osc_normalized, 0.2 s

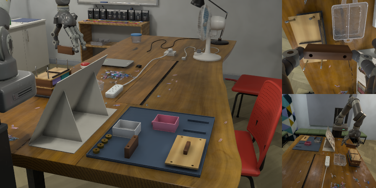R 684 105 252, -2 0 -100, -19 -98 1, 94, tips 0 -62 176, 30 96 176, 0 56 178, -30 94 176. Base. Camera -765 -787 609, 89 30 -35, 32 -95 0

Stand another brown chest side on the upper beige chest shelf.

[0.158, 0.227, -0.094, -0.003, -0.005, 0.124, -0.05, 0.000, 0.000, 0.000, 0.000, 0.000, 0.000, 0.000, 0.000, 0.000, 0.000, 0.000, 0.000, 0.000, 0.000, 0.000]
